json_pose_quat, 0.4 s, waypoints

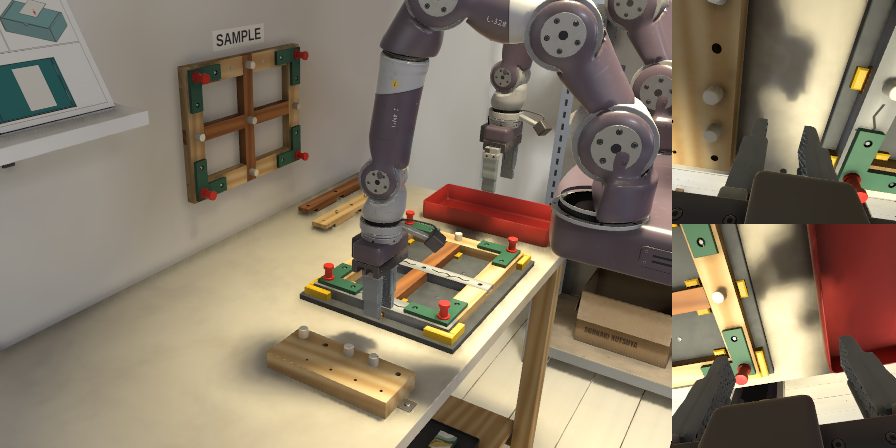R 356 -211 147, 0 0 -100, 0 -100 0, 94. L 353 287 76, -1 1 -100, 0 -100 -1, 30. Base. Camera -126 1135 647, 51 -76 -40, -83 -56 2
{"right": {"position": [0.356, -0.211, 0.147], "rotation": [0.000, 1.000, 0.000, -0.001], "gripper": 0.094}, "left": {"position": [0.353, 0.287, 0.076], "rotation": [0.003, -1.000, 0.000, 0.006], "gripper": 0.030}, "base": [0.000, 0.000, 0.000]}

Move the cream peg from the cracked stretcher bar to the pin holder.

{"right": {"position": [0.356, -0.212, 0.147]}, "left": {"position": [0.401, 0.186, 0.068], "rotation": [-0.001, -1.000, 0.000, 0.005]}}
